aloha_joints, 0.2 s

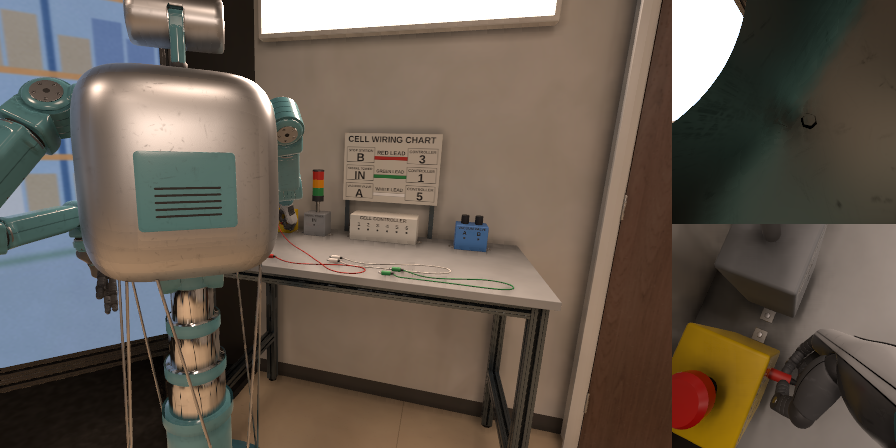R joints 47 14 5 47 7 -71 135, 645 -400 892, 76 25 -59, -44 -47 -76, 1, tips 16 35 105, 19 58 107, 6 45 62. L joints -33 33 -20 140 17 -91 37, 93 196 843, -63 -8 -77, -78 7 63, 96, tips 15 12 123, 21 -106 124, 4 -106 125. Torso joints 393. Base. Camera -901 23 1228, 90 -40 -20, -40 -92 3
[-0.582, 0.572, -0.351, 2.448, 0.300, -1.596, 0.646, 1.00, 0.015, 0.012, 0.123, 0.021, -0.106, 0.124, 0.004, -0.106, 0.125, 0.827, 0.253, 0.094, 0.821, 0.118, -1.245, 2.363, 0.01, 0.016, 0.035, 0.105, 0.019, 0.058, 0.107, 0.006, 0.045, 0.062, 0.393, 0.000, 0.000, 0.000]

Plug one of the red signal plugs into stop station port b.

[-0.579, 0.570, -0.353, 2.447, 0.299, -1.599, 0.647, 1.00, 0.015, 0.012, 0.123, 0.021, -0.106, 0.124, 0.004, -0.106, 0.125, 0.817, 0.252, 0.096, 0.841, 0.117, -1.247, 2.362, 0.00, 0.021, 0.053, 0.094, 0.023, 0.040, 0.096, 0.006, 0.045, 0.062, 0.393, 0.000, 0.000, 0.000]
